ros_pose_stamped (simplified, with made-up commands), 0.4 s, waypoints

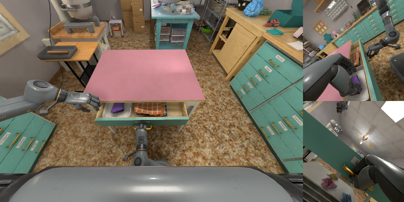R 378 76 11, 71 1 -71, 71 3 71, 0, tips 16 45 120, 24 53 123, 6 52 122, -13 52 120. L 419 332 207, 3 -13 -99, -28 95 -14, 36, tips 17 -21 124, 26 -73 124, 6 -73 124, -15 -73 121. Base. Head 0 54. Camera 123 1 697, 58 0 -81, 0 -100 0
right_pose: {position: {x: 0.3775, y: 0.0761, z: 0.0111}, orientation: {x: 0.642, y: 0.664, z: 0.270, w: 0.271}}
right_gripper: {position: 0.0000}
right_thumb: {thumb_x: 0.0160, thumb_y: 0.0455, thumb_z: 0.1203}
right_index: {index_x: 0.0240, index_y: 0.0526, index_z: 0.1232}
right_middle: {middle_x: 0.0056, middle_y: 0.0523, middle_z: 0.1215}
right_ring: {ring_x: -0.0130, ring_y: 0.0518, ring_z: 0.1197}
left_pose: {position: {x: 0.4185, y: 0.3324, z: 0.2066}, orientation: {x: -0.142, y: 0.988, z: -0.069, w: 0.004}}
left_gripper: {position: 0.0357}
left_thumb: {thumb_x: 0.0165, thumb_y: -0.0207, thumb_z: 0.1235}
left_index: {index_x: 0.0259, index_y: -0.0725, index_z: 0.1244}
left_middle: {middle_x: 0.0056, middle_y: -0.0734, middle_z: 0.1244}
left_ring: {ring_x: -0.0150, ring_y: -0.0735, ring_z: 0.1209}
base: {forward: 0.0000, left: 0.0000, turn_left: 0.000}
head: {pan: -0.001, tilt: 0.949}

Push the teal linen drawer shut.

right_pose: {position: {x: 0.4068, y: 0.0765, z: 0.0145}, orientation: {x: 0.643, y: 0.663, z: 0.271, w: 0.271}}
right_thumb: {thumb_x: 0.0207, thumb_y: 0.0694, thumb_z: 0.1073}
right_index: {index_x: 0.0232, index_y: 0.0369, index_z: 0.1156}
right_middle: {middle_x: 0.0056, middle_y: 0.0487, middle_z: 0.1195}
right_ring: {ring_x: -0.0130, ring_y: 0.0496, ring_z: 0.1194}
left_pose: {position: {x: 0.4182, y: 0.3322, z: 0.2068}, orientation: {x: -0.142, y: 0.988, z: -0.069, w: 0.004}}
left_gripper: {position: 0.0360}
left_thumb: {thumb_x: 0.0166, thumb_y: -0.0205, thumb_z: 0.1235}
left_index: {index_x: 0.0254, index_y: -0.0726, index_z: 0.1244}
left_middle: {middle_x: 0.0056, middle_y: -0.0734, middle_z: 0.1243}
left_ring: {ring_x: -0.0154, ring_y: -0.0735, ring_z: 0.1209}
head: {pan: -0.001, tilt: 0.946}
